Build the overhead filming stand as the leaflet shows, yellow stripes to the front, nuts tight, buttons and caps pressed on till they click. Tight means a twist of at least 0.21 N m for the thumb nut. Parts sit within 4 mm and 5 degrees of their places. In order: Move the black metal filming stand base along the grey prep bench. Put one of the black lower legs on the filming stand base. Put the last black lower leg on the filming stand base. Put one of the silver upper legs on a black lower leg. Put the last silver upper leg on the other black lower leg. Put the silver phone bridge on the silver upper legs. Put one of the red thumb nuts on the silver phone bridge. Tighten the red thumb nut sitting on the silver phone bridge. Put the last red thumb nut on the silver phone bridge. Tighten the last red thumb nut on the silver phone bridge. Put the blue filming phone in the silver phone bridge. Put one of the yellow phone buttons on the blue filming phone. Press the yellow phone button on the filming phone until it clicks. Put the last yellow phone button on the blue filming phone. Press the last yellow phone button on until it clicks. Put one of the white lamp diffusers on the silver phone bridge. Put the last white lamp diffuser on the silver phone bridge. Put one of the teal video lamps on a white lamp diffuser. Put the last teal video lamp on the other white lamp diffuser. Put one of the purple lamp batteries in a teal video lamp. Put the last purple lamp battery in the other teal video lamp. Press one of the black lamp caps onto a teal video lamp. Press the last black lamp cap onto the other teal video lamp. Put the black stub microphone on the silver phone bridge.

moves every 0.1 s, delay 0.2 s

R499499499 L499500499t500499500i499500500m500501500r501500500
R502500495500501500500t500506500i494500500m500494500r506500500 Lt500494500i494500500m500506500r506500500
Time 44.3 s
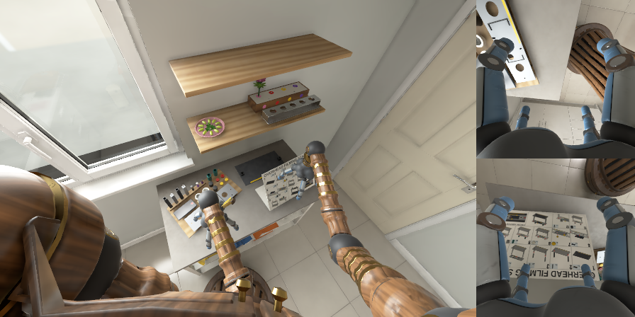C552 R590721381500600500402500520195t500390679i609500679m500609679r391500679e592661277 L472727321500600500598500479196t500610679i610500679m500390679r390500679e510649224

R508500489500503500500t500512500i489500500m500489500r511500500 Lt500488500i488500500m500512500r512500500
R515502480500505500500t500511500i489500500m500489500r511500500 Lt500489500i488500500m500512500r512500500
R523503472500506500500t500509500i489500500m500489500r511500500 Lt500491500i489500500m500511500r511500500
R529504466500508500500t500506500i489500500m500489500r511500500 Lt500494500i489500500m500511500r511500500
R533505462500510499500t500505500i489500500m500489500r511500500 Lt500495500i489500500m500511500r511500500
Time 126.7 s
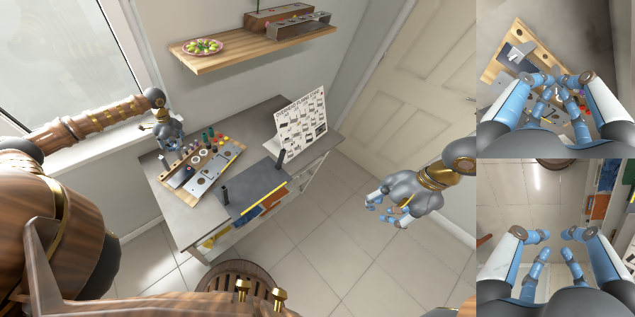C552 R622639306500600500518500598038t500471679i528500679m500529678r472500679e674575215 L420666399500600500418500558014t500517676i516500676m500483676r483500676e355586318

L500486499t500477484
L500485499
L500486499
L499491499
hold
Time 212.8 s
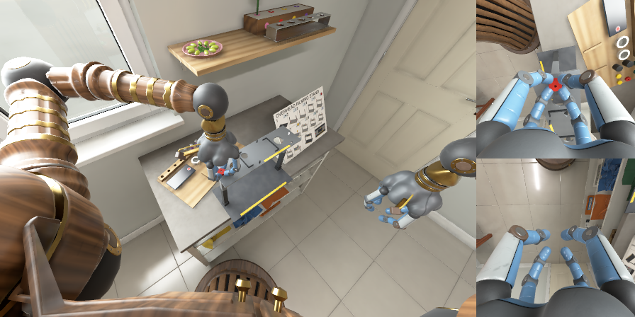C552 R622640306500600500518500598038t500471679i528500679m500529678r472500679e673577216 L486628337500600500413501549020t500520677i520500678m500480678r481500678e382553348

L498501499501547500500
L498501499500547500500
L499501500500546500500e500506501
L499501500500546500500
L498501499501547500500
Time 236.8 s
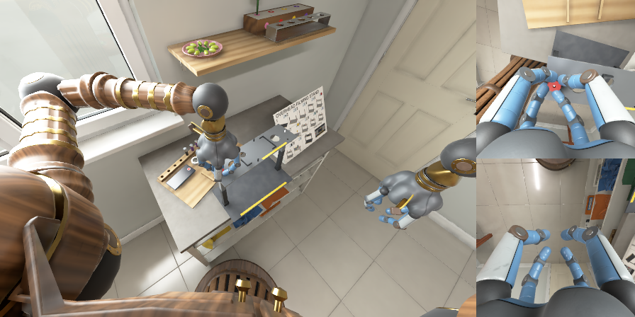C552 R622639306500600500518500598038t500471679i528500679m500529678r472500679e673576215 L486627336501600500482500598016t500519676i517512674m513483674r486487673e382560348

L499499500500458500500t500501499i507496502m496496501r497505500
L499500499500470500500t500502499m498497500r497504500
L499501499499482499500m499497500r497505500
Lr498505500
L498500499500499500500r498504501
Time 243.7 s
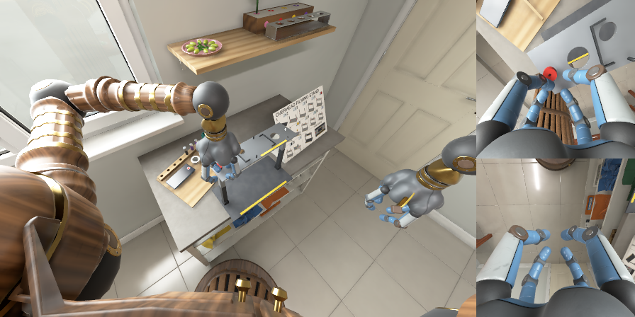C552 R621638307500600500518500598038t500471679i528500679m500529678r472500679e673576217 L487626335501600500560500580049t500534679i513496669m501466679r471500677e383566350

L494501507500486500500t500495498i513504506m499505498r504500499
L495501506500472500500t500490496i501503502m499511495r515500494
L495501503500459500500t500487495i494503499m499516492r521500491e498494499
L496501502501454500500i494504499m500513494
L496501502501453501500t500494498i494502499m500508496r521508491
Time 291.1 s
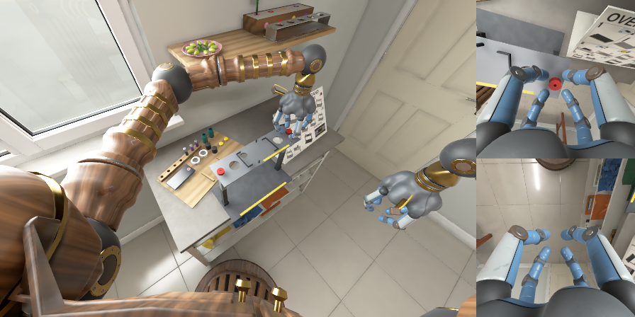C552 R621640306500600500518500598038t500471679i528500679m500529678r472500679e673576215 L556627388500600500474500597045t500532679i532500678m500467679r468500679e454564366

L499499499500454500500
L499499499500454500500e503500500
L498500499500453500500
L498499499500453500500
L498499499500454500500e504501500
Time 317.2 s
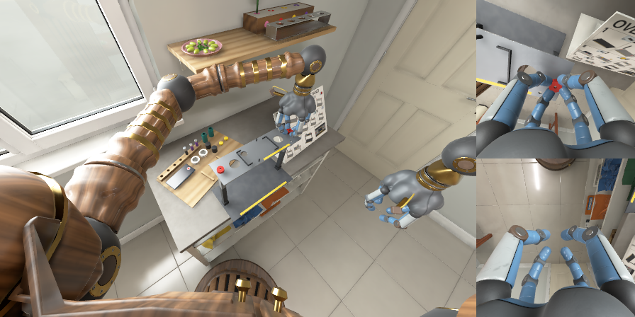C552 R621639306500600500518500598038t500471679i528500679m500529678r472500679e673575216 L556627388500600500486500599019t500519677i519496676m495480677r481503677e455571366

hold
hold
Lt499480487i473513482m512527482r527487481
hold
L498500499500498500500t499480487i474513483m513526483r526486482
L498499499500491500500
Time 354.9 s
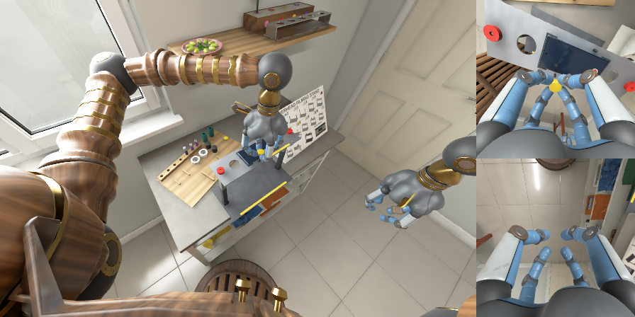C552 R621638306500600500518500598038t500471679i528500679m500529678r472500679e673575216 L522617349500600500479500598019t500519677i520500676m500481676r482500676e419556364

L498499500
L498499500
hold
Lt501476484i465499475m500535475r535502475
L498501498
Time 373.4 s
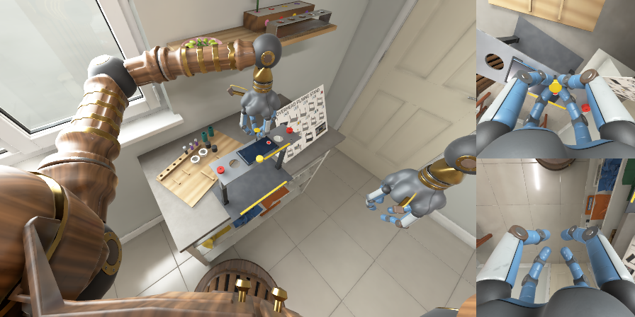C552 R621637306500600500518500598038t500471679i528500679m500529678r472500679e673575215 L520617376500600500462500592019t500519676i519500676m500481675r481500676e417558363

L499505498500500501500
L499505498
L499504499
L499504499
L499504499
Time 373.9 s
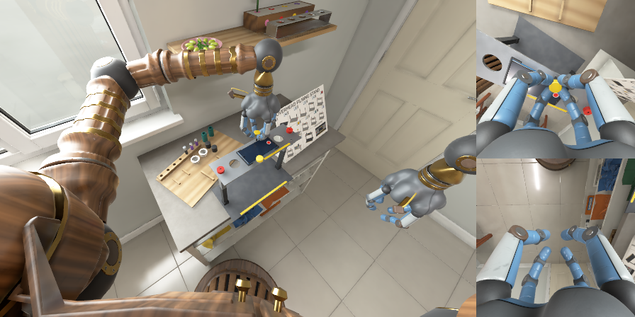C552 R621637306500600500518500598038t500471679i528500679m500529678r472500679e673575215 L520620376499600500462500592019t500519676i519500676m500481675r481500676e417559363

L499504499
L498504499
L498505499
L499505499e500499500
L499504499e501500501
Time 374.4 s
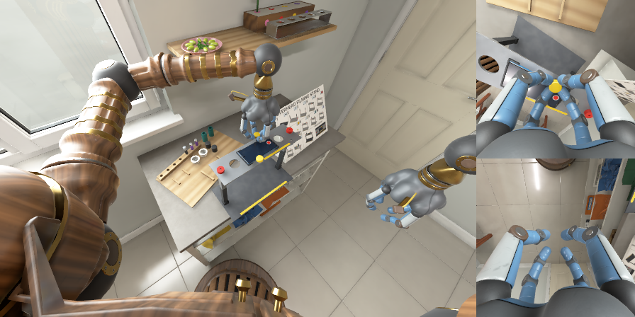C552 R621637306500600500518500598038t500471679i528500679m500529678r472500679e673575215 L520622376499600500462499592019t500519676i519500676m500481675r481500676e417561363

L498504499501500500500
L498504499
L498506499
L499499499
Lt500478485r529500480
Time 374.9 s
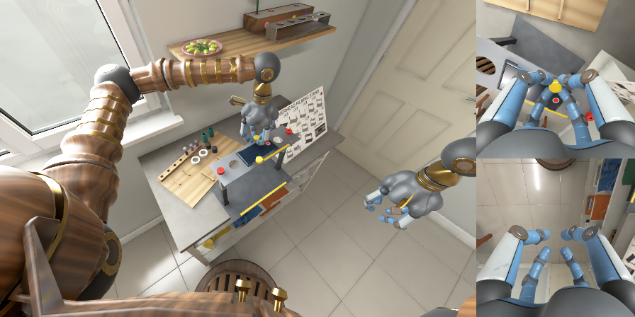C552 R621639306500600500518500598038t500471679i528500679m500529678r472500679e673576215 L520626376499600501462499592018t500519676i519500675m500481675r482501675e417563363

hold
hold
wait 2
Lt500484490i476499484m499523485r521500487
Lt500495498i492500497m500507497r507500497
Lt500501500i501500500m500499500r499500500
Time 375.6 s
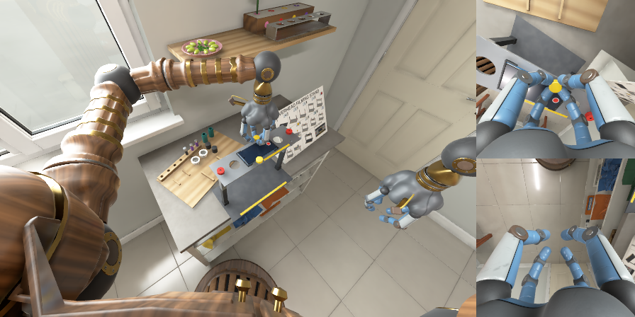C552 R621639306500600500518500598038t500471679i528500679m500529678r472500679e673576215 L520626376499600501462499592018t500519676i519500675m500481675r481500675e417563363

L498500499t500501500i501500500
Lt500501499m500500499
hold
L499499499
L498495499i499500499
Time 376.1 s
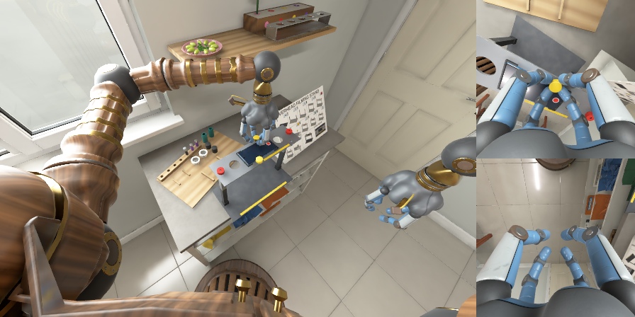C552 R621639306500600500518500598038t500471679i528500679m500529678r472500679e673576215 L520626376499600501462499592024t500522676i522500676m500479676r479500676e417563363

L498490499t500499500
L498488499
L498489499t500498500i498500499
L499493499t500498499
Lm500502499
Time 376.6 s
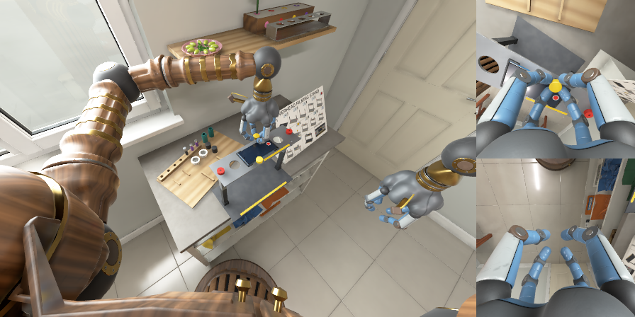C552 R621639306500600500518500598038t500471679i528500679m500529678r472500679e673576215 L520622376499600501462499592024t500522676i522500676m500479676r479501676e417561363

hold
Lt500499500i497500499m500502500r503500499
Lt500489494i482500490m500517491r518500490
Lt500479487i469500479m500530480r531500479
Lt500478486i467500477m500532477r533500477
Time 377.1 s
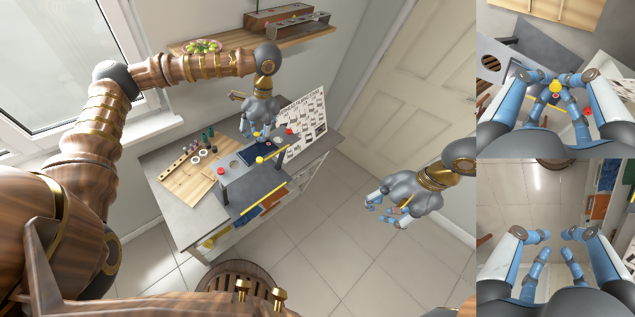C552 R621639306500600500518500598038t500471679i528500679m500529678r472500679e673576215 L520621376499600501462499592023t500521676i521500676m500479676r479500676e417561363

hold
Lm499530479r531500478
Li469499478
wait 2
L498500499
L498502499
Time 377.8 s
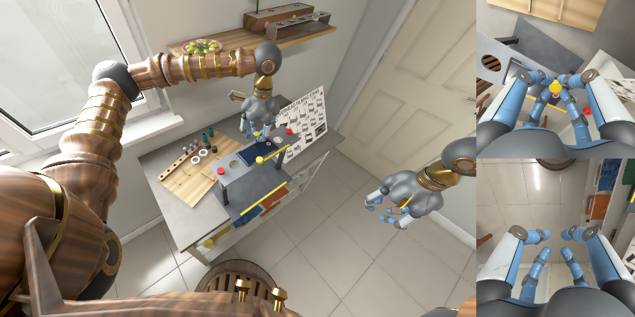C552 R621639306500600500518500598038t500471679i528500679m500529678r472500679e673576215 L520621376499600501462499592019t500519675i520500675m501481674r482500675e417561363

L498503499
L499504499
L499504499
L499504499
L498504499
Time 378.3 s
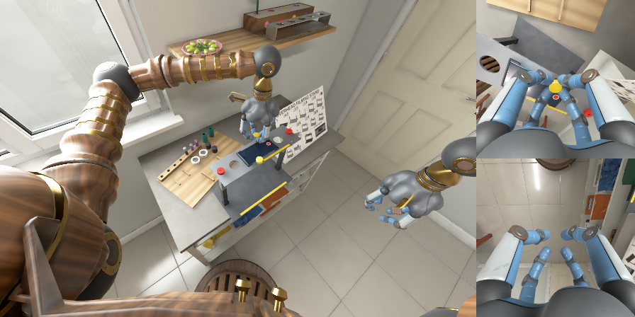C552 R621639306500600500518500598038t500471679i528500679m500529678r472500679e673576215 L520623376499600501462499592019t500519675i520500675m501481674r482500675e417562363

L498504499
L499503499
hold
hold
hold
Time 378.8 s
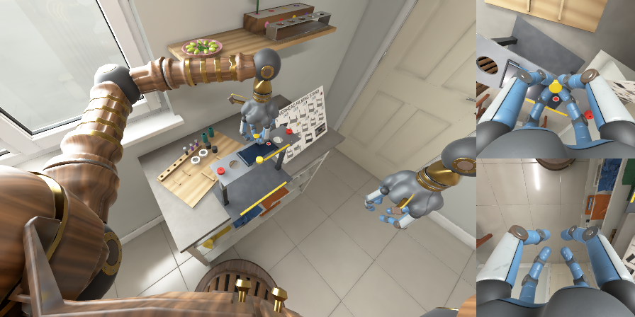C552 R621639306500600500518500598038t500471679i528500679m500529678r472500679e673576216 L520625376499600501462499592018t500519675i520500675m501481674r482500675e417563364

L499503499
hold
hold
L499503499
L499504499
hold
Lt500479486m498529479r530501478
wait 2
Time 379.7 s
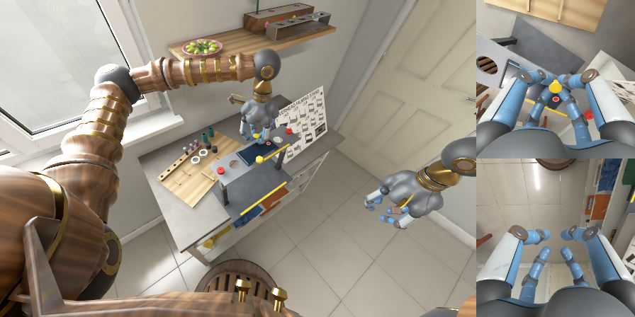C552 R621639306500600500518500598038t500471679i528500679m500529678r472500679e673576216 L520625376499600501462498592018t500519675i520500675m501481674r482500675e417563364

L499504498
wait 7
Lm498529481r530501480
hold
hold
L500501499e502499501
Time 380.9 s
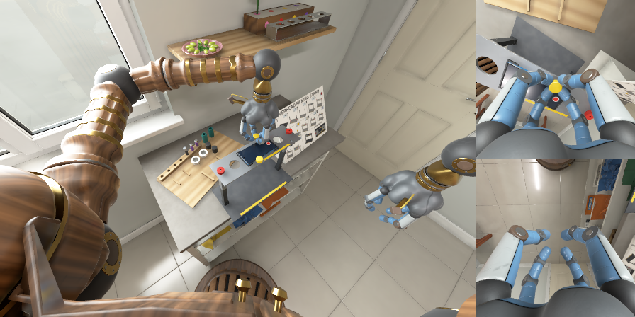C552 R621639306500600500518500598038t500471679i528500679m500529678r472500679e673576216 L520625376499600501462498592018t500519675i520501675m501482674r482501674e417563364

L500499499e502498501
L499496498e501498500
L498492498e500495500
L498492499m499530479r531501478
L499494499
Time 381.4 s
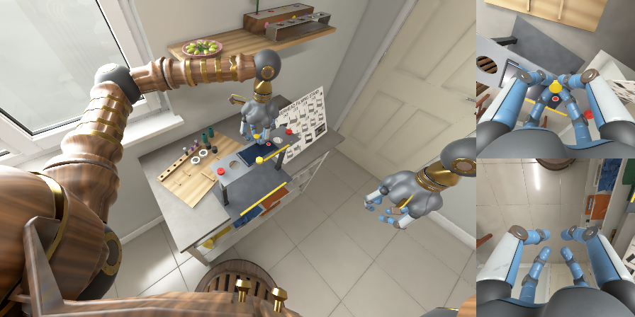C552 R621639306500600500518500598038t500471679i528500679m500529678r472500679e673576215 L520624376499600501462499592018t500519675i519500675m500481675r481501675e417562363

L499497499
hold
hold
hold
L498500499
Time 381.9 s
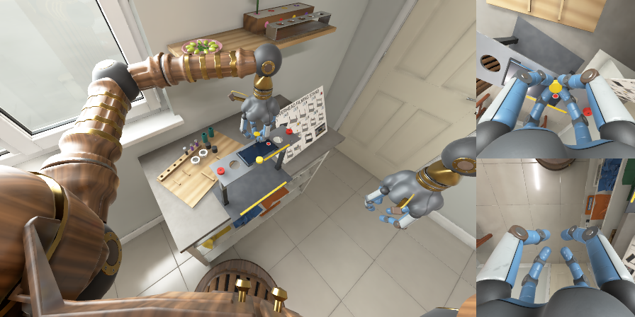C552 R621639306500600500518500598038t500471679i528500679m500529678r472500679e673576215 L520622376499600501462499592018t500519675i519500675m500481675r481501675e417560363

L499501498
L499502498
L499503499
L499504499
L499505499
L498505499
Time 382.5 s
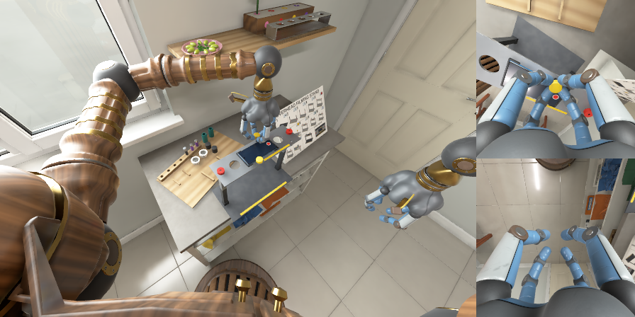C552 R621639306500600500518500598038t500471679i528500679m500529678r472500679e673576215 L520623376499600501462499592018t500519675i519500675m500481675r481501675e417561363

L498505499
L498504499
L499504499i470500479m500530479r531500477
L499505499
L498505499
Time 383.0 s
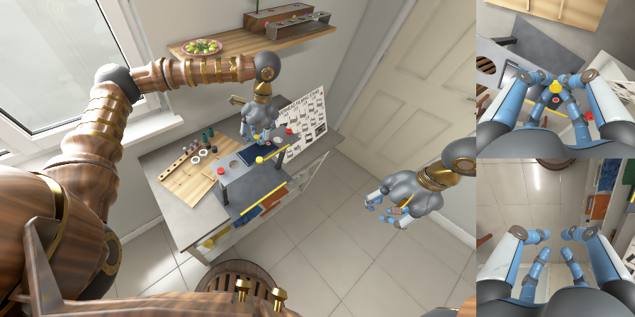C552 R621639306500600500518500598038t500471679i528500679m500529678r472500679e673576215 L520626376499600501462499592018t500519675i519500675m500481675r481501675e417563363

L498499499
Lt500478485m500528481r530499479
hold
hold
hold
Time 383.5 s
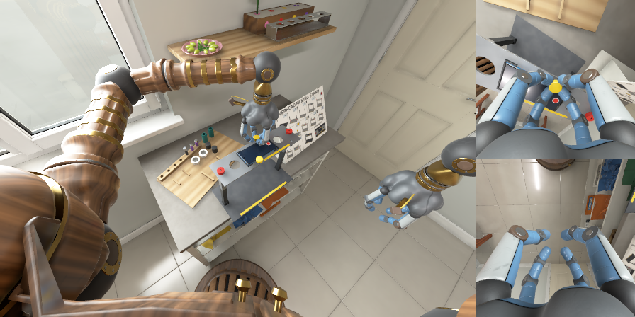C552 R621639306500600500518500598038t500471679i528500679m500529678r472500679e673576215 L520626376499600501462499592018t500519675i519500675m501481674r482501675e417564363

hold
Lt500485490i478500486m499522486r522500486
Lt500495498i493500497m500507497r507500497
Lt500501500i501500500m500499500r499500500
Lt500501500i501500500m500499500r499500500
Lt500501499i501500499m500499499r499500499
hold
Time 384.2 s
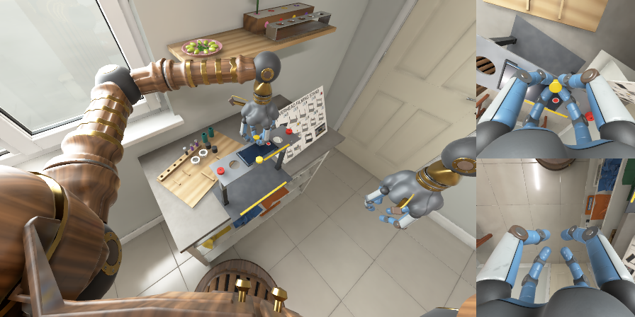C552 R621639306500600500518500598038t500471679i528500679m500529678r472500679e673576215 L520626376499600501462499592022t500521676i521500676m501480675r480501675e417564363

Lm500499500
hold
Lr500500501
hold
L498499499
L498494499
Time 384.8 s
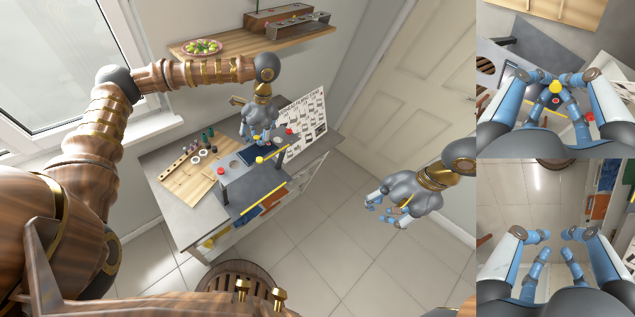C552 R621639306500600500518500598038t500471679i528500679m500529678r472500679e673576215 L520626376499600501462499592024t500522675i522500675m501479674r479501675e417564363

L498490499
L498488499
L498489499m500501500r500500499
L499493499
L499497499
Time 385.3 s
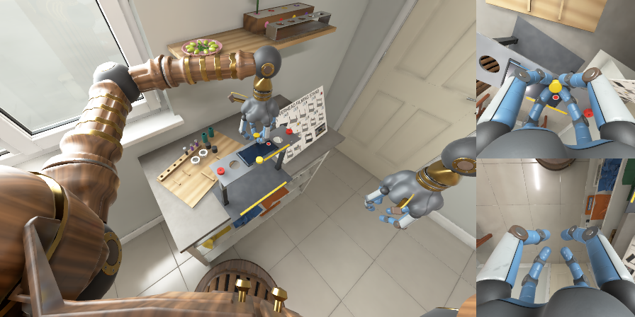C552 R621639306500600500518500598038t500471679i528500679m500529678r472500679e673576215 L520622376499600501462499592024t500522675i522500675m501478675r479500675e417561363

L499499499500500501500
Lt500507504i504499504m499493504r496500504
Li503499504m499492504r497500504
Li501500503r499500503
Li497500501m500497501r503500501
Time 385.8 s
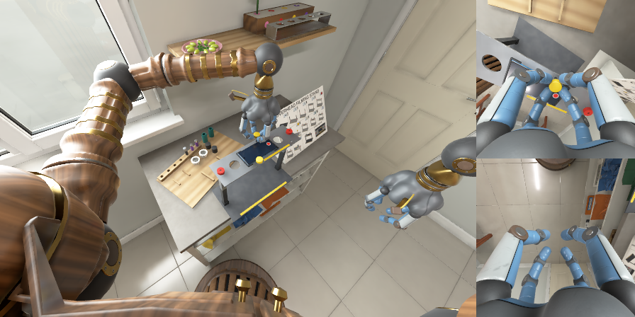C552 R621639306500600500518500598038t500471679i528500679m500529678r472500679e673576215 L520621376498600501462498592034t500527678i525500678m500474678r475500678e418561363

Lt500501500i495500500r505500500
Li495500500r505500500
Li494500500r505499500
Li494500500r505499500
Li494500500r505500500
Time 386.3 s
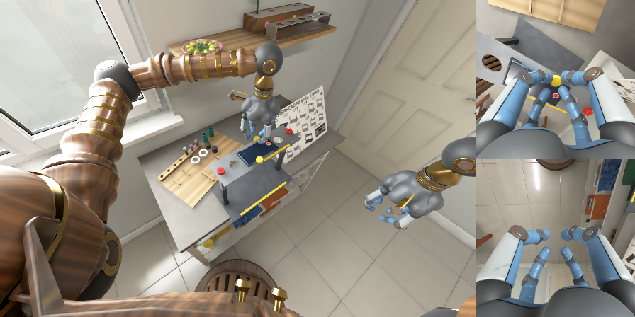C552 R621639306500600500518500598038t500471679i528500679m500529678r472500679e673576215 L520621376498600501462498592039t500529679i520500679m500471679r480500679e418561364

Li494500500r506500500
Li494500499r506500499
Li494500499r506500499
Li494500499r506500499
Li495500500r505500500
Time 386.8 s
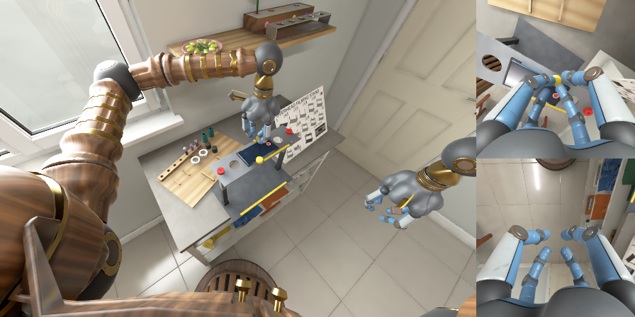C552 R621639306500600500518500598038t500471679i528500679m500529678r472500679e673576215 L520621376498600501462498592039t500529679i512500679m500471679r488500679e418561364

Lt500499499i499500499m500502499r501500499
Lt500487494i483500488m500519491r517500488
Lt500497500i497500499m500503500r503500499
Lt500499502i498500501m500501502r502500501
Lt500502503m500496504
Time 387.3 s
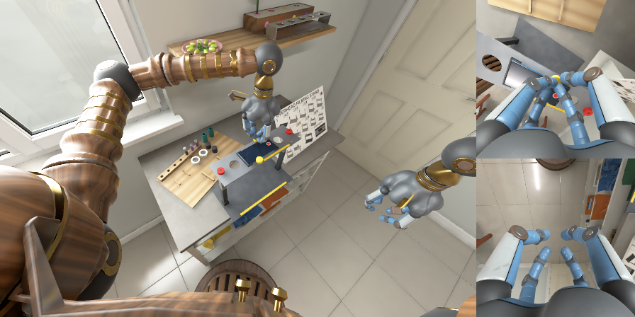C552 R621639306500600500518500598038t500471679i528500679m500529678r472500679e673576215 L520621376498600501462498592020t500521675i508500678m500481674r492500678e418561364

Lt500497501m500502501
Lt500495500m500504500
Lt500495500m500504500
Lt500495500m500504500
Lt500495500m500505500
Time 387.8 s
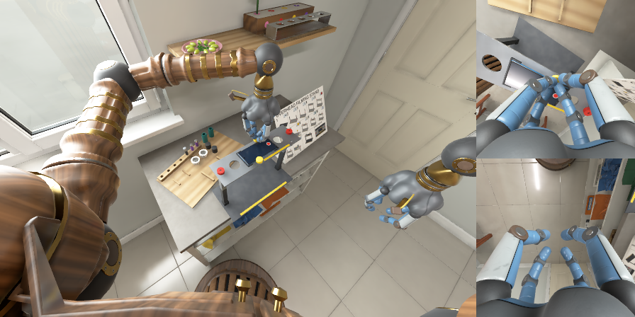C552 R621639306500600500518500598038t500471679i528500679m500529678r472500679e673576215 L520621376498600501462498592021t500520679i508500680m500480679r492500680e418561364

Lt500495500m500505500
Lt500495500m500505500
Lt500494500m500505500
Lt500494500m500506500
Lt500493499m500507499
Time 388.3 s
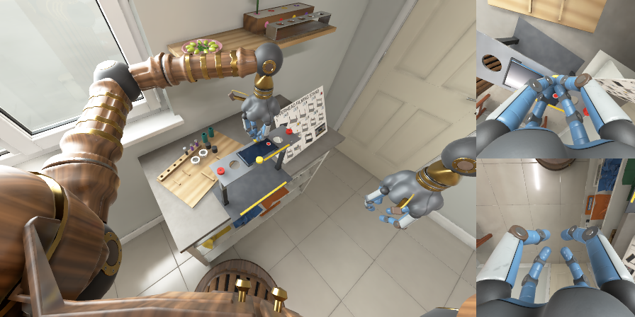C552 R621639306500600500518500598038t500471679i528500679m500529678r472500679e673576215 L520621376498600501462498592010t500514680i509499680m500484680r491500680e418561364

Lt500492498m500509498
Lt500494497i494501497m500507496r506501497
Lt500492496i492501496m500510495r508501496
Lm500511495
L498500499m500511495
L498502499
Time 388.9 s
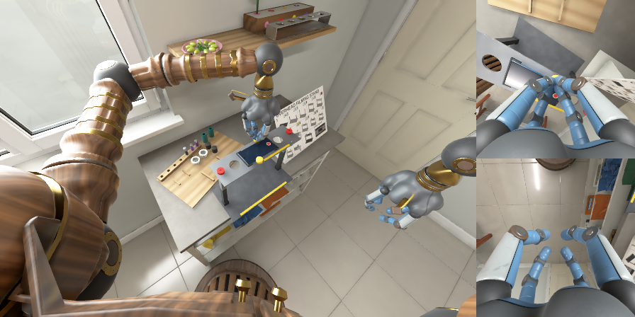C552 R621639306500600500518500598038t500471679i528500679m500529678r472500679e673576215 L520621376498600501462498592007t500512681i509499680m500485681r491499680e418561364

L498503499t500493496m500510494
L499504499
L499506499m501510495r507500496
L499507499t500493496i493500496m501509495
L499500499
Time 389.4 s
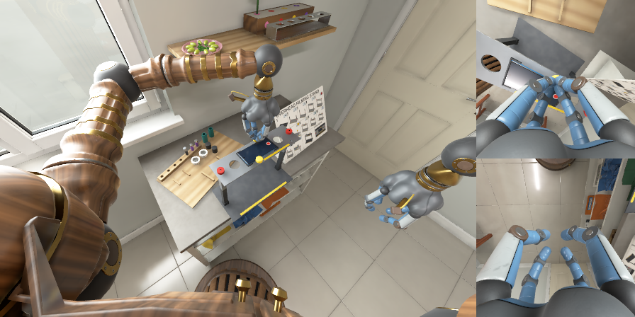C552 R621639306500600500518500598038t500471679i528500679m500529678r472500679e673576216 L520622376498600501462498592007t500512681i509499681m500486681r492499680e418561364

hold
Lt500494496r506500496
Li491501498m500509495r508500498
Lt500494497
Lt500494497i493501496r506500496
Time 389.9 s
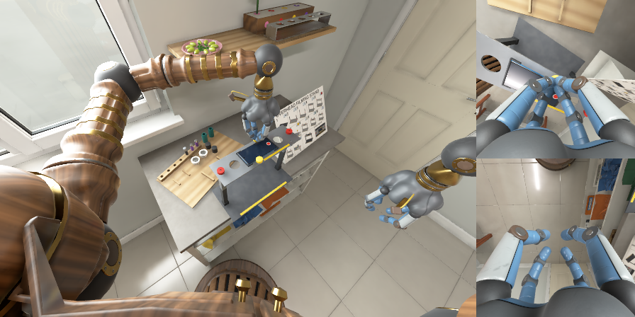C552 R621639306500600500518500598038t500471679i528500679m500529678r472500679e673576215 L520622376498600501462498592007t500512680i508499681m500485681r491499680e418562364

L499501499i495500494
hold
L498497499
L497491499i493500498r507500498
L494488500i494500497m500508496r506500497
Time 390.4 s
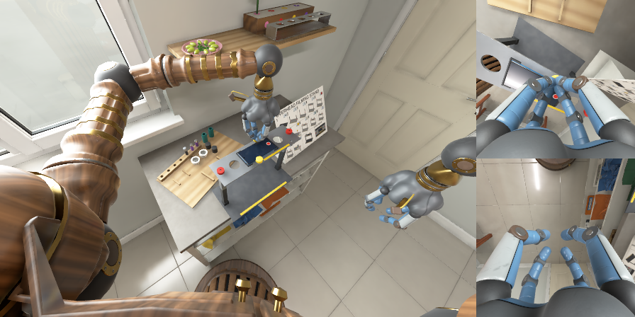C552 R621639306500600500518500598038t500471679i528500679m500529678r472500679e673576215 L520622376498600501462498592007t500512680i509499680m500486681r491499680e418562364

L490489501t500495497
L481495503r505500496
L470503506e475504493
L463513508500501499500e469507490
L460521508500502499500
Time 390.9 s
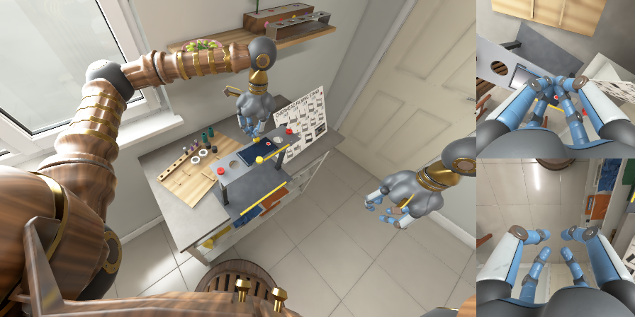C552 R621639306500600500518500598038t500471679i528500679m500529678r472500679e673576215 L512619378498600501462498592007t500512680i509499680m500486681r491499680e410561362

L459527508500503500500t500495497i495501497m500508496
L460530508500503500500
L461534508500503500500e470521484
L461536508500503500500m500507496e471517483
L461536508500503500500
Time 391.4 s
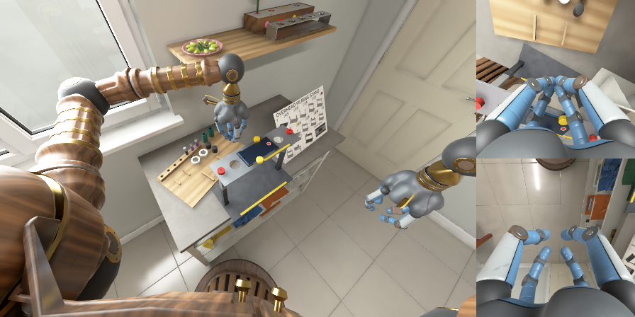C552 R622639306500600500518500598038t500471679i528500679m500529678r472500679e673576215 L493632382499600501466499594007t500512680i509499680m500486681r491499679e395568355

L461536508500504499500
L462536508500504499500t500499498i499500498m500503497r500500498
L462536509500503500500t500514500i515500500m500489499r485500500
L462536510500503500500t500528501i530500501m500474500r466500503e481515482
L462535511501503500500t500525500i532500501m500473500r468501501e482513482
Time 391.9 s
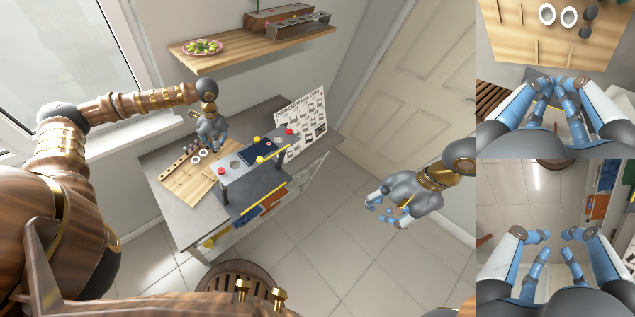C552 R622639306500600500518500598038t500471679i528500679m500529678r472500679e673576215 L473652387500600500473500596009t500513679i509499679m500485680r490499679e379579344

L462535511501503500500t500517499e483513482
L461535512501502500500i510501499r492501498
L462534513500502500500m500497499
L462533513m500500499
L470529510t500499500m500501500
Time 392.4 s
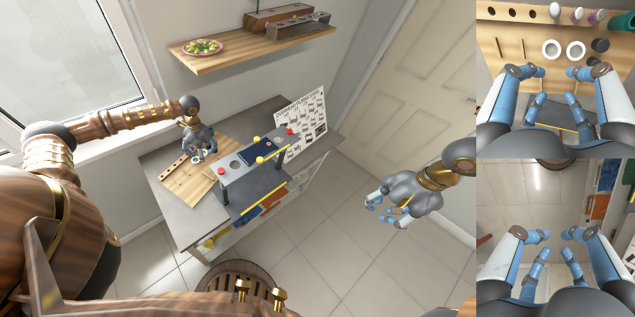C552 R622639306500600500518500598038t500471679i528500679m500529678r472500679e673576215 L452673394501600500478500597065t500542679i541500679m500458679r458500679e369587334

L481522505r501500500
L491514502i499500500
L497508500501500500500t500499500m500501500
L499503499
hold
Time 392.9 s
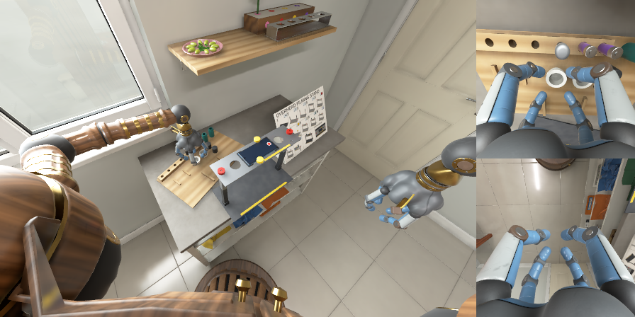C552 R622639306500600500518500598038t500471679i528500679m500529678r472500679e674576215 L441686398501600499479501598063t500541679i541500679m500459679r459500679e366594328

hold
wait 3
L501499500
hold
hold
L499500499
